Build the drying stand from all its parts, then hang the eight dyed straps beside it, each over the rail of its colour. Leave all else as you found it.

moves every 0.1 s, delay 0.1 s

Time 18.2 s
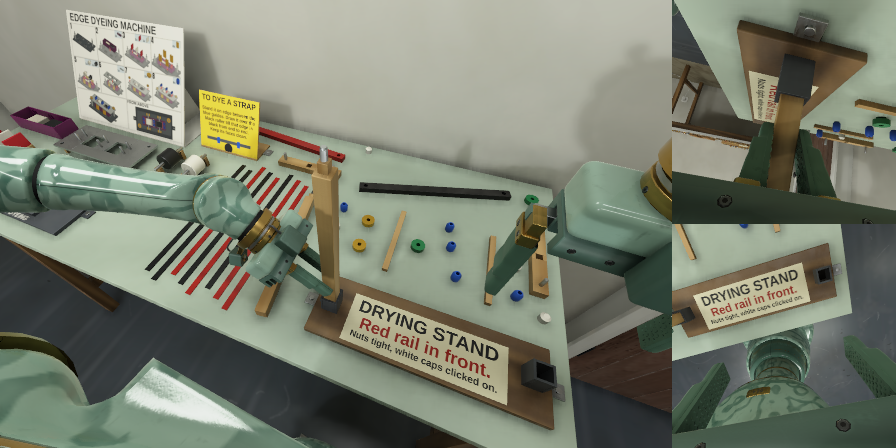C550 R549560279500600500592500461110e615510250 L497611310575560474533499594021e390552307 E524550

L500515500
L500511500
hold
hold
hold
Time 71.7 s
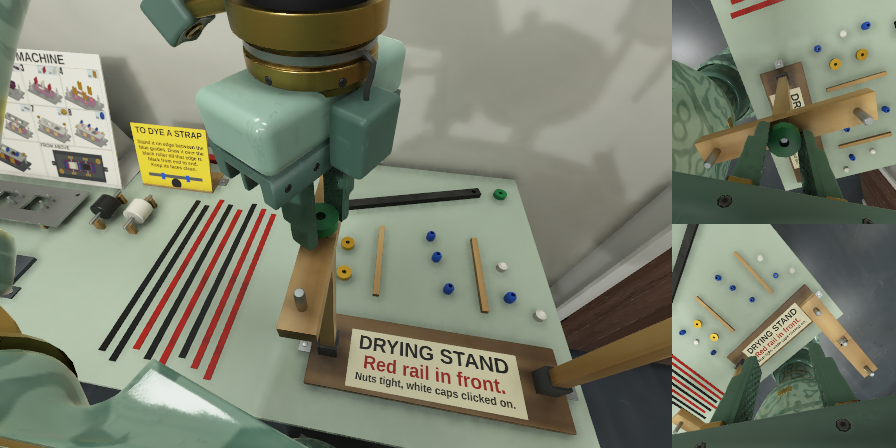C550 R569520299501600501579500438047e606488241 L496547289501600501566499575028e432504322 E524550

L499502499500552501500
L499502499500553501500
L499502499500553501500
L499502500500554501500
L500502500500554501500
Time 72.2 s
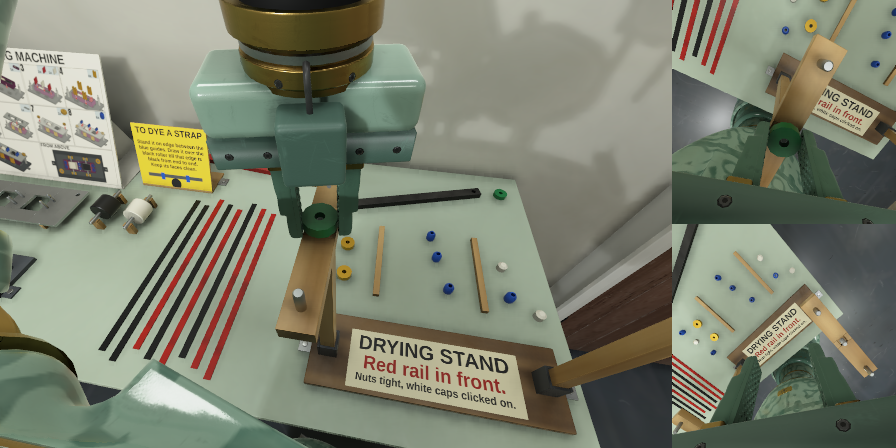C550 R569520299501600501579500438047e606488241 L496547289501600501599499489028e431502321 E524550

L500502500500554501500
L499502499500554501500
L499502499500553501500
L499502499500553501500
L500502500500553501500
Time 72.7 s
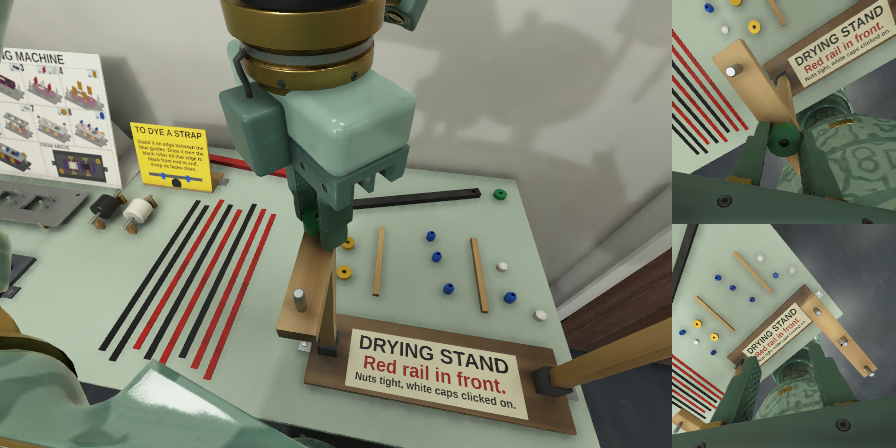C550 R569520299501600501579500438047e606488241 L496547289501600501544500410028e431502321 E524550

L500502500500554500500
L499502500500554500500
L499502499500554500500
L500502499500553500500
L500502499501553501500
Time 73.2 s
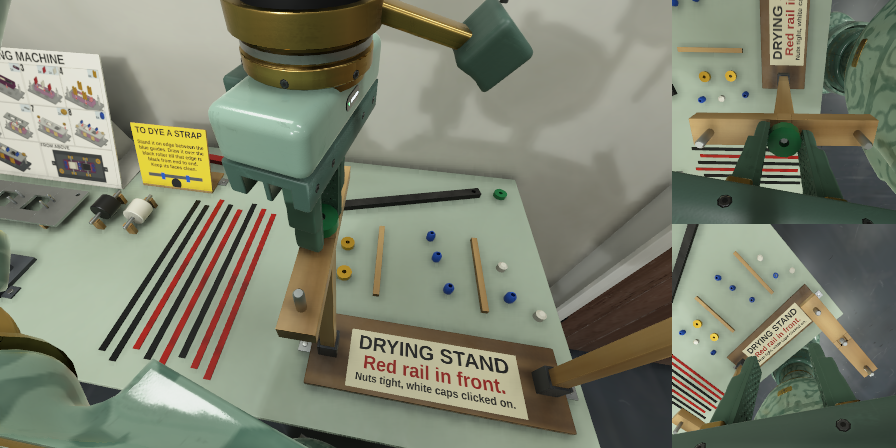C550 R569520299501600501579500438047e606488241 L496547289501600500448501415028e431502321 E524550

L500502500500554500500
L500502500500554500500
L499502500500553500500e500498498
L500502499500553500500
L500502499500554500500
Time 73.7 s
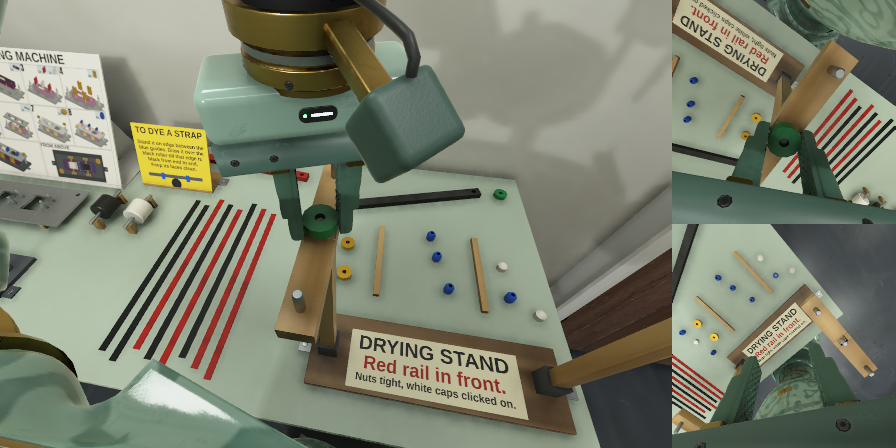C550 R569520299501600501579500438047e606488241 L496548289501600500400501498028e431501321 E524550

L500502500500554500500
L500502500500553500500
L500502499500553500500
L500502499500550500510
L500502499500532500509
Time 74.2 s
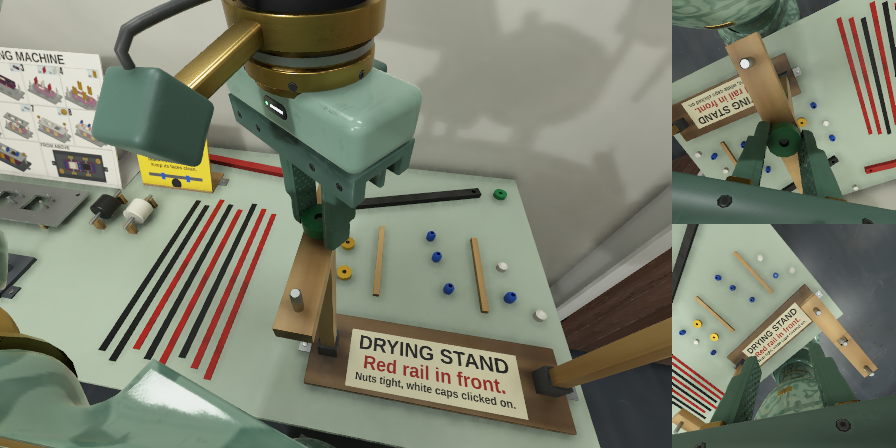C550 R569520299501600501579500438047e606488241 L496548289500600501436500577028e431501321 E524550

hold
L499500500500502500500
L499500500500497500500
L500499499500477500500
L500499499500456500500
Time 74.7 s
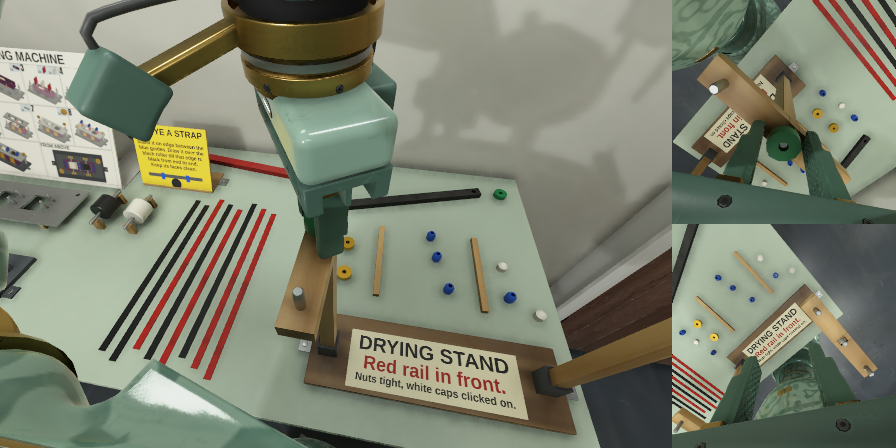C550 R569520299501600501579500438047e606488241 L496548289500600501454499589037e431501321 E524550

L500499500500448499500
L500499500500447499500e497498499
L500500499499446500500
L500500499499446500500
L500499500500446500500
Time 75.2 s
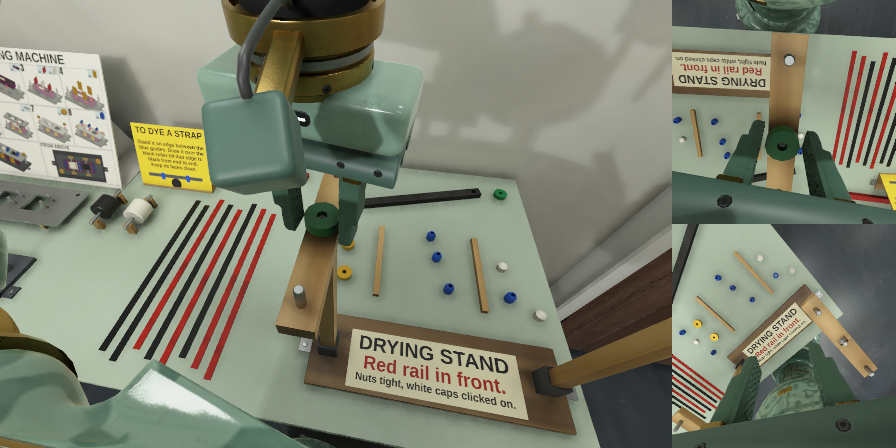C550 R569520299501600501579500438047e606488241 L496548289500600500401500511037e431501321 E524550

L499499500500446499500
L499499499500446499500
L500499499500447500500
L501499499500447500500
L500500500500446500500
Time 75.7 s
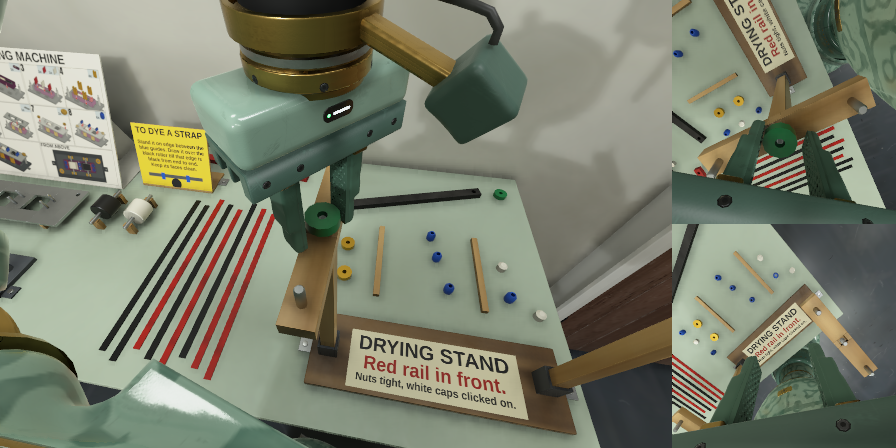C550 R569520299501600501579500438047e606488241 L496548289500600500439500421037e431502321 E524550

L499500500500446500500
L499499499500446499500
L500499499500446499500
L500499500500446500500e500498499
L500500500500447500500
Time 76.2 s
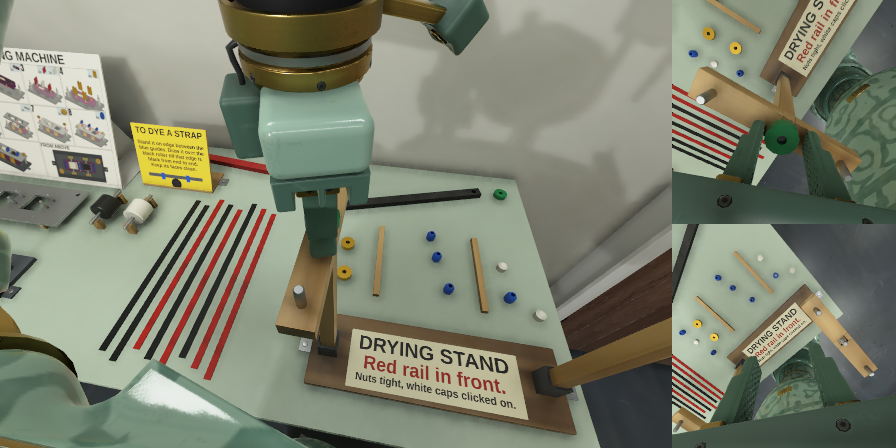C550 R569520299501600501579500438047e606488241 L496548289501600500537500407037e431502321 E524550

L500500499500447500500
L500499499500446500500
L500499500500446500500
L500499500500446500500
L500499499500446500500
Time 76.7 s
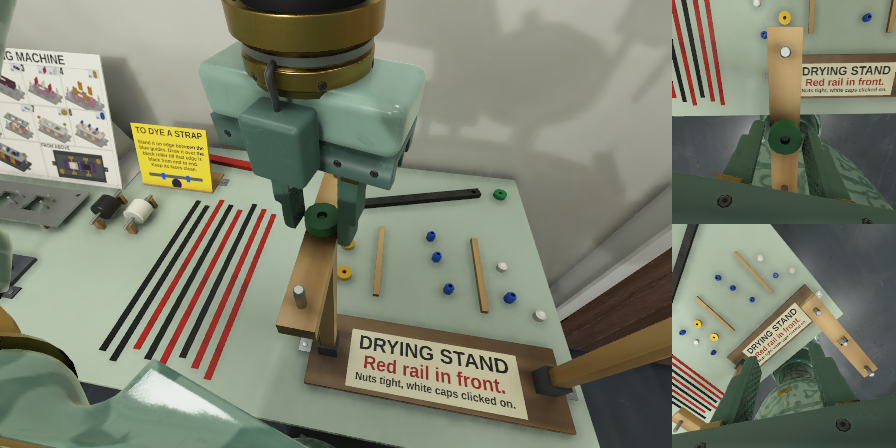C550 R569520299501600501579500438047e606488241 L496548289500600501598500483037e431503322 E524550

L500499499500446500500
L499500499500447499500
L499500500500447499500e499500499
L500499500500446500500
L500499499500446500500
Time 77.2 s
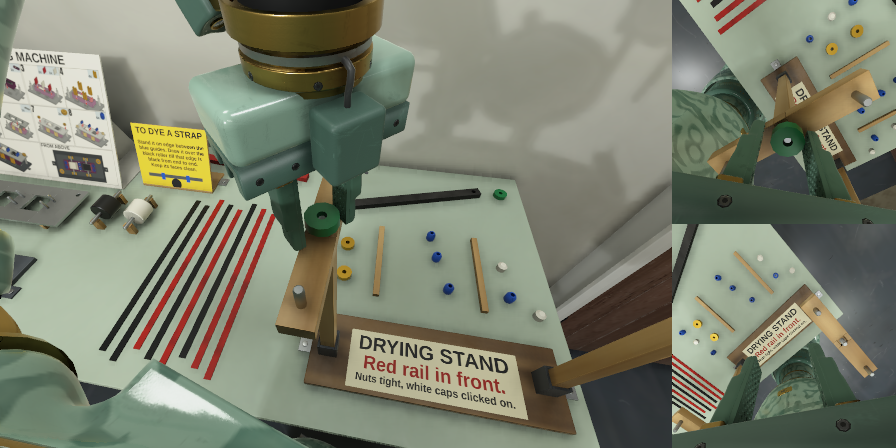C550 R569520299501600501579500438047e606488241 L496547289501600501566499575037e432503322 E524550

L500499499500450500500
L500499500500469500500
hold
hold
L500500499500500500500
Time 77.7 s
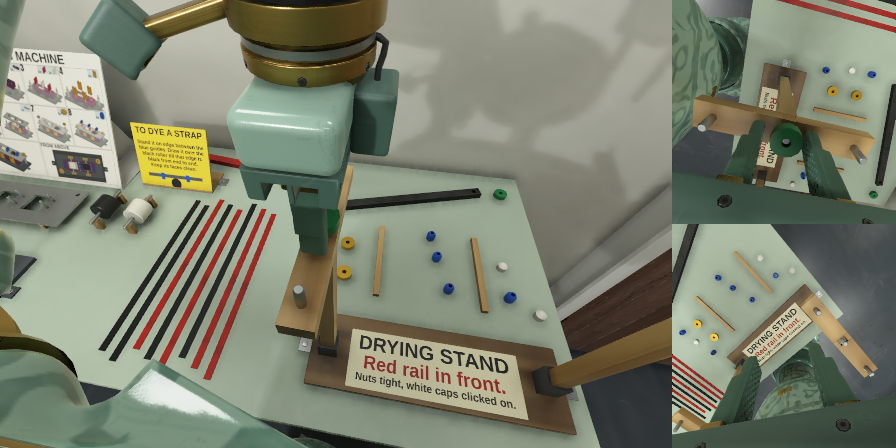C550 R569520299501600501579500438047e606488241 L496547289500600501514499599037e432503322 E524550

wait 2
L499500500500500499463
hold
L500499499500500500500
L500499499
L500500499500504500500
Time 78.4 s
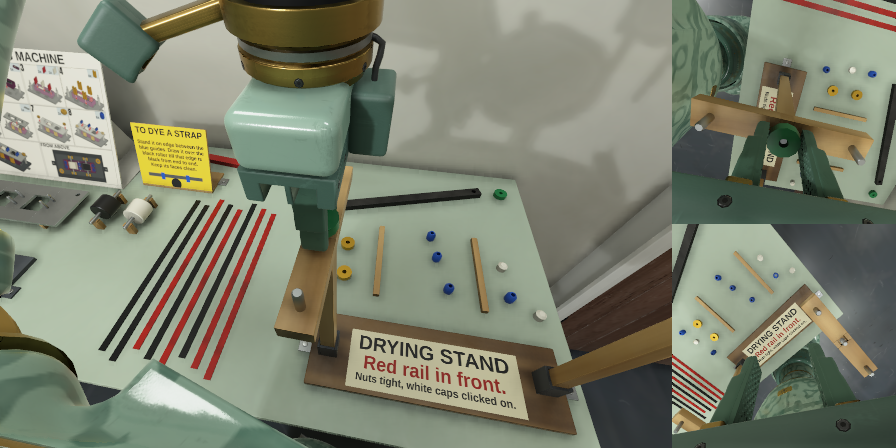C550 R569520299501600501579500438047e606488241 L496547289501600501513499599029e432503322 E524550

L499500499500523500500
L499500500500543501500
L500500500500552501500
L500500499500554501500
L499500499500554501500
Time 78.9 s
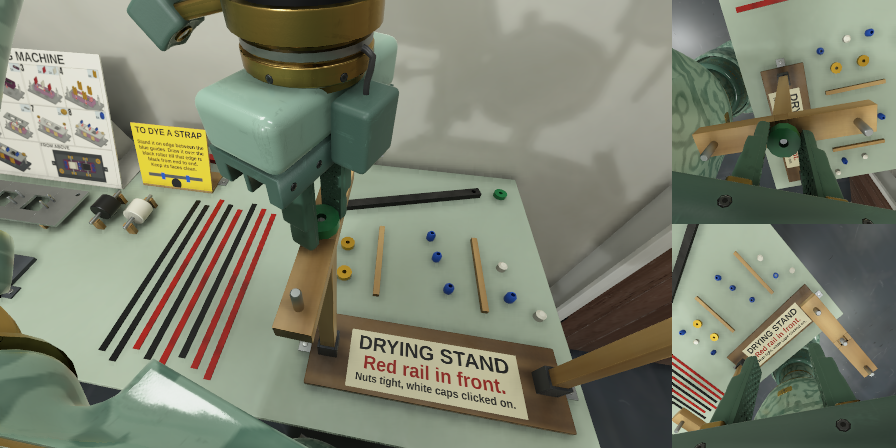C550 R569520299501600501579500438047e606488241 L496547289501600501570499571029e432503322 E524550

L499500499500554501500
L499500499500554501500
L500500499500554501500
L500500499500554501500
L499500500500554501500
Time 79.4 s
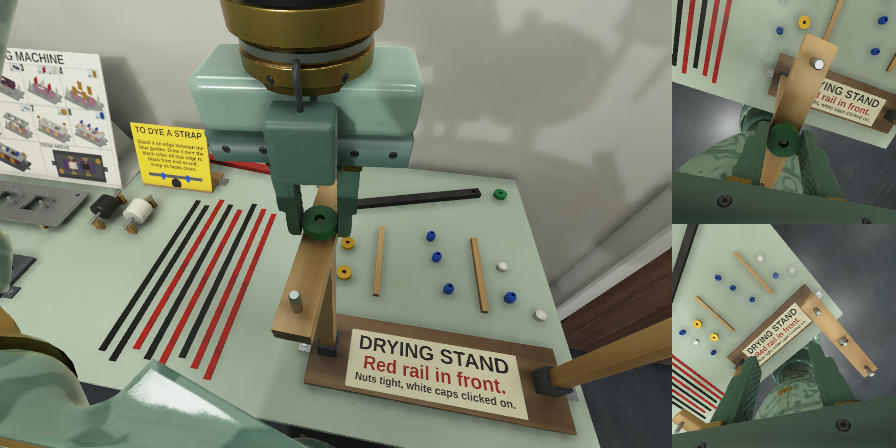C550 R569520299501600501579500438047e606488241 L496547289501600501599499486029e431503321 E524550

L499500500500554500500
L499500499500554500500
L500500499500554501500
L500500500500554501500
L500500500500554500500
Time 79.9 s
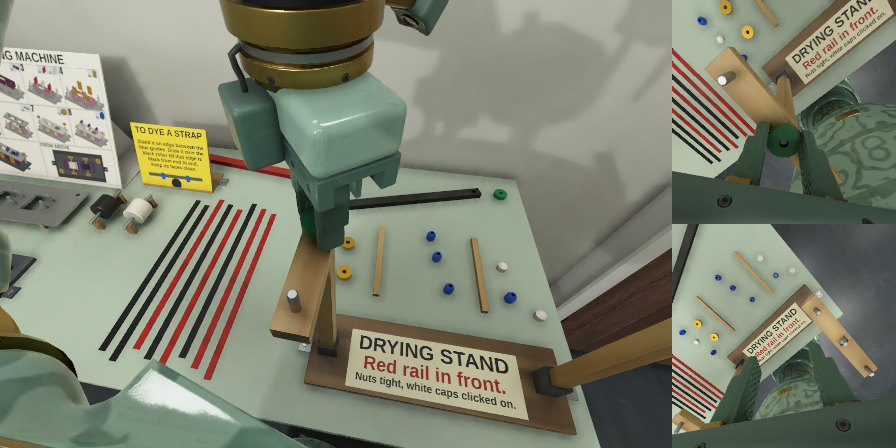C550 R569520299501600501579500438047e606488241 L496547289500600501530500405029e431502321 E524550

L499500499500554500500e498497498
L499500499500554500500
L500500499500554500500
L500500500500554500500
L500500500500554500500
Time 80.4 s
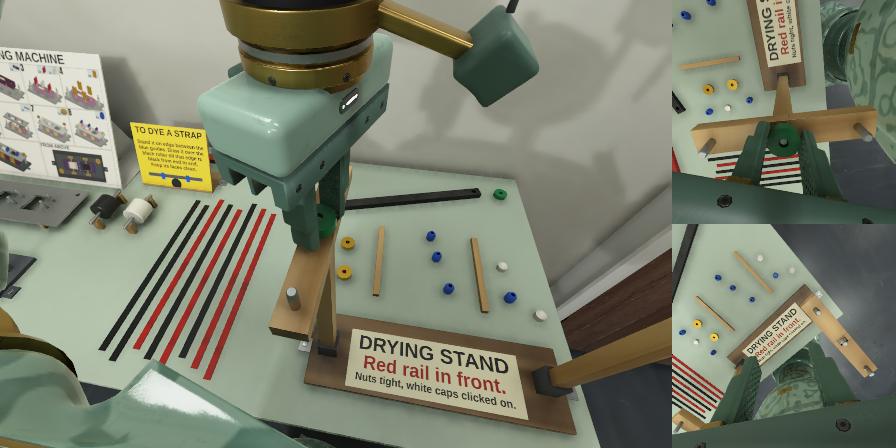C550 R569520299501600501579500438047e606488241 L496547289501600501434501425029e431501321 E524550

L500500499500554500500
L500500499500554500500
L500500499500554500500
L500500500500554500500
L500500500500554500500
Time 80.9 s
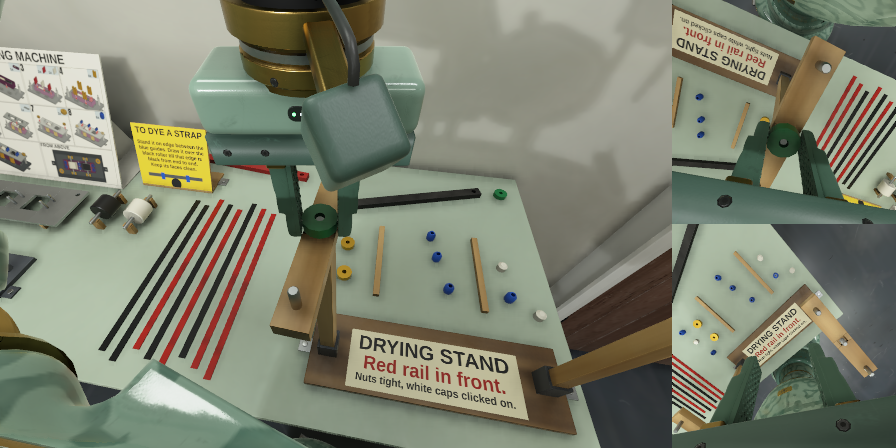C550 R569520299501600501579500438047e606488241 L496547289501600501402500518029e431501321 E524550

L500500499500554500500
L500500499500554500500
L500500499500550501510
L500500499500531500508
hold
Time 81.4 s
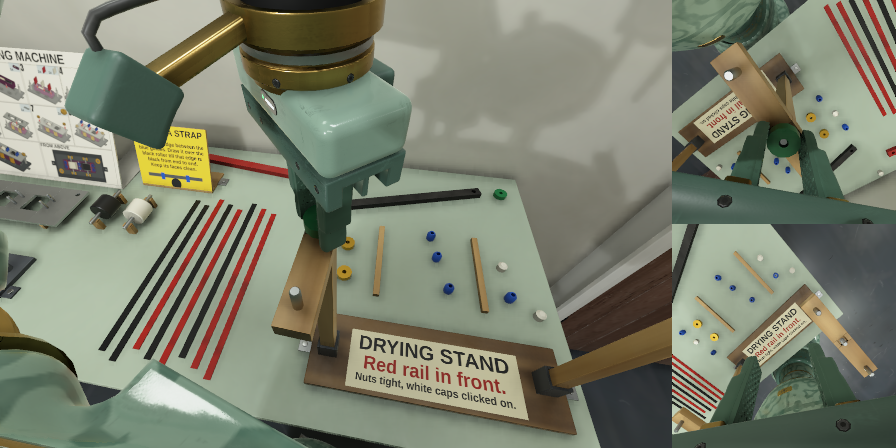C550 R569520299501600501579500438047e606488241 L496547289500600501458499591038e431501321 E524550

hold
L499499500500496500500
L500499500500477500500
L500499500500457500500e498497499
L500500499500448500500
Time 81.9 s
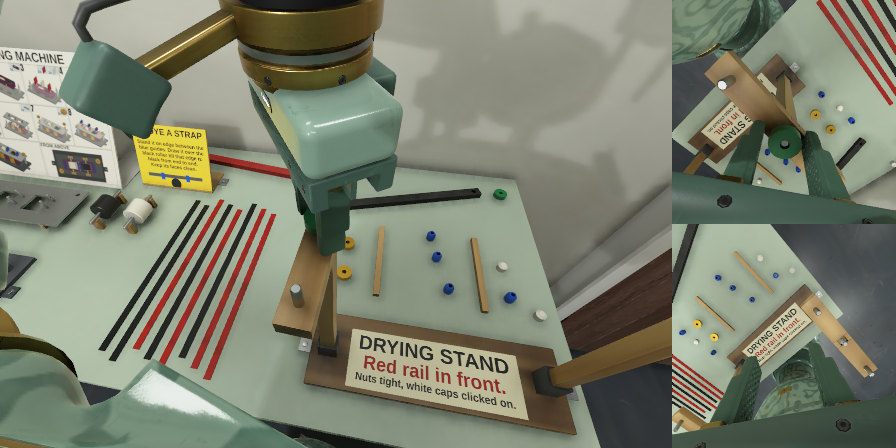C550 R569520299501600501579500438047e606488241 L496547289501600501441500581037e431501320 E524550

L500500499500446500500
L500500499499446499500
L500499500500446499500
L499500500500447500500
L499500499500447500500
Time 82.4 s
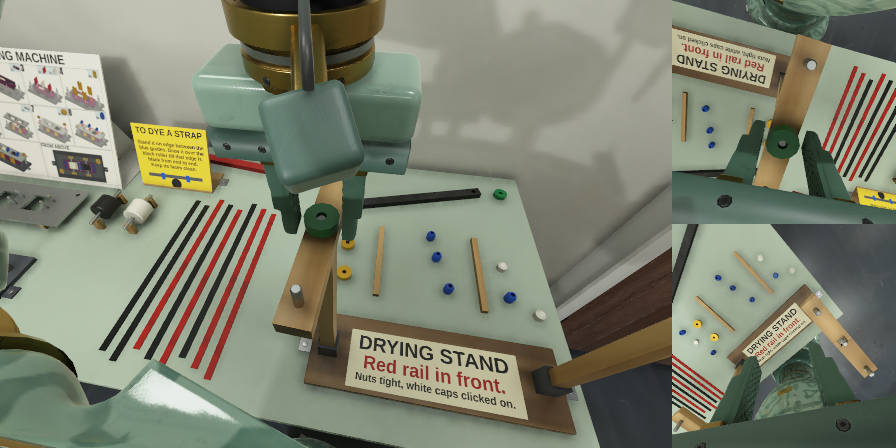C550 R569520299501600501579500438047e606488241 L496547289500600501400500491037e431501321 E524550

L500499499500446499500
L500499500500446499500
L500500500500446500500
L500500499500446500500e500498499
L500500499500446499500
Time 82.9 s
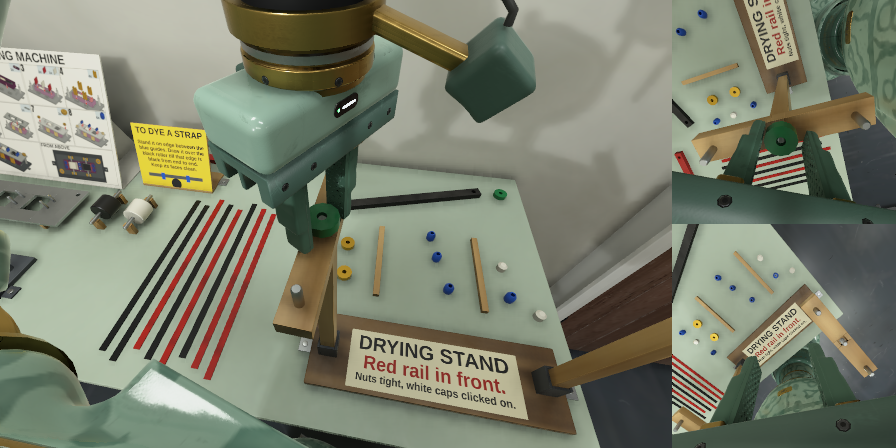C550 R569520299501600501579500438047e606488241 L496548289500600501456501410037e431501321 E524550

L499499499500447499500
L499499500500447500500
L500500500500446500500
L500500499500446500500
L500499499500446500500
